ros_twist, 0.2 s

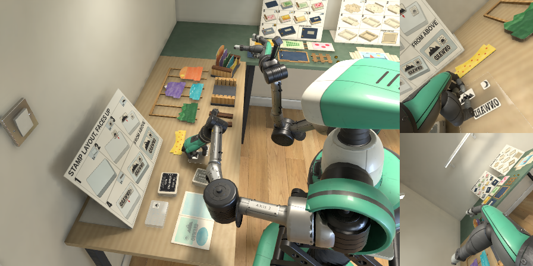R 491 -367 387, 94 -34 -1, -34 -94 -2, 96, tips 15 -12 123, 23 106 124, 6 106 125, -10 40 66, -21 39 60. L 581 -73 -3, -10 -4 -99, -96 -25 11, 9, tips 18 -30 106, 18 -64 106, 6 -44 66, -9 -40 59, -21 -41 53. Base. Camera 262 630 878, 28 -66 -70, -92 -39 0

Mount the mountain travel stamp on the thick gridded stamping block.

right_twist: {linear: {x: 0.000, y: 0.000, z: 0.000}, angular: {x: 0.00, y: 0.00, z: 0.00}}
right_gripper: {position: 0.096}
right_thumb: {thumb_x: 0.000, thumb_y: 0.000, thumb_z: 0.000}
right_index: {index_x: 0.000, index_y: 0.000, index_z: 0.000}
right_middle: {middle_x: 0.000, middle_y: 0.000, middle_z: 0.000}
right_ring: {ring_x: 0.000, ring_y: 0.000, ring_z: 0.000}
right_little: {little_x: 0.000, little_y: 0.000, little_z: 0.000}
left_twist: {linear: {x: -0.007, y: 0.000, z: 0.018}, angular: {x: -0.12, y: 0.47, z: -0.04}}
left_gripper: {position: 0.000}
left_thumb: {thumb_x: 0.000, thumb_y: 0.000, thumb_z: 0.000}
left_index: {index_x: 0.000, index_y: 0.000, index_z: 0.000}
left_middle: {middle_x: 0.000, middle_y: 0.000, middle_z: 0.000}
left_ring: {ring_x: 0.000, ring_y: 0.000, ring_z: 0.000}
left_little: {little_x: 0.000, little_y: 0.000, little_z: 0.000}
cmd_vel: {linear: {x: 0.000, y: 0.000}, angular: {z: 0.00}}
